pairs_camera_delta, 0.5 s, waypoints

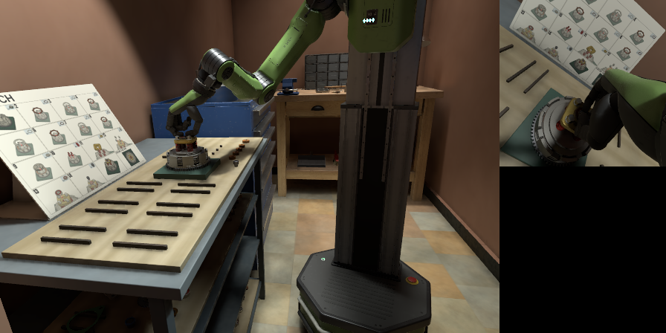R -183 -79 889, 3 95 30, -99 -1 15, 0, tips 18 38 105, 19 57 106, 6 44 74, -10 40 66. Base. Camera 1121, -5 -95 -31

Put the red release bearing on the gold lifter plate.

position x=-1 y=+12 z=+6 rotation rx=+0.7 ry=+0.3 rz=-0.6 grip=+1 thumb thumb_x=+1 thumb_y=+9 thumb_z=-3 index index_x=+1 index_y=-7 index_z=-1 middle middle_x=+0 middle_y=+0 middle_z=-5 ring ring_x=+0 ring_y=+0 ring_z=-5 | base forward=+0 left=+0 turn_left=+0.0
